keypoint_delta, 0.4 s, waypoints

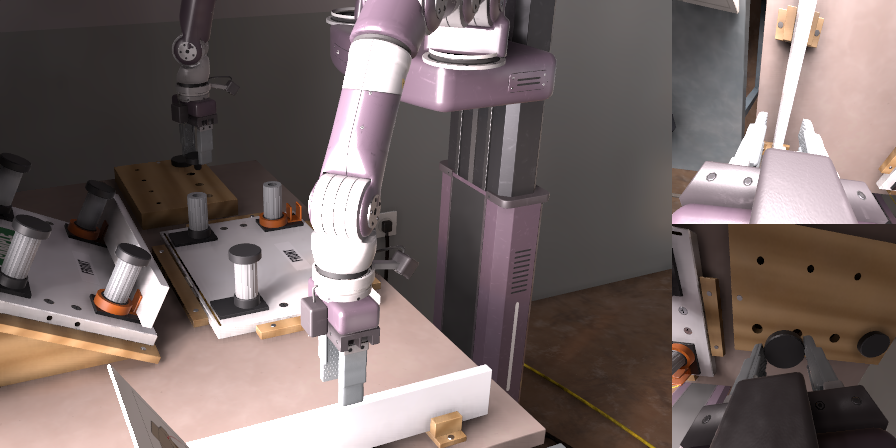R -287 557 1636, 0 100 0, -68 0 73, 50. L 12 557 811, 0 100 0, -41 0 91, 43. Base. Camera 671, 0 40 92, 100 -1 0

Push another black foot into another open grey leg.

R525460343491499505514500498 L500501499 B500500500
